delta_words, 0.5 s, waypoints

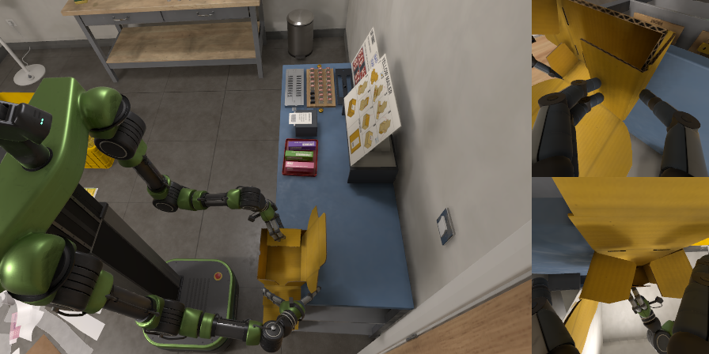R -20 1315 348, -2 57 82, -100 2 -4, 126, tips 0 -103 127, 12 101 130, -12 102 128. L -52 1274 562, 43 76 -48, 6 51 86, 51, tips 0 36 145, 12 -34 147, -12 -31 147. Base. Camera 2155, -7 83 55, 100 9 0

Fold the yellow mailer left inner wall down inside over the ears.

R left 25 down 7 away 5 tipnear 1 cw 2 tipleft 2t500500500i500503497m500500500 L down 4 near 1 tipaway 0 close 2t500498500i500503500m500500500 B500500500
